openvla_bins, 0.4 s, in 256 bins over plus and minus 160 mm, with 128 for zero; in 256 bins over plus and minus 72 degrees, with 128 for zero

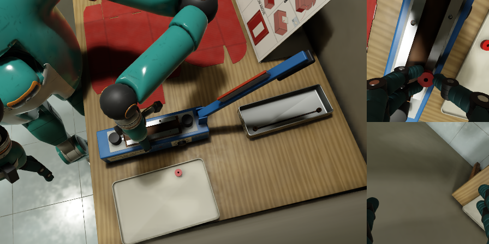R -335 147 545, -19 70 69, 54 -51 67, 126, tips 0 -75 146, 12 74 147, -12 74 147. L -115 43 766, 5 35 93, 53 78 -33, 10, tips 0 14 145, 12 -13 146, -12 -13 146. Base. Camera 829, -5 -34 -94

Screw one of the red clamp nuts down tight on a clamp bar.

128 128 128 128 128 128 255 128 128 128 128 128 128 128 128 128 127 128 128 132 158 205 0 128 128 128 128 128 128 128 128 128 128 128 128
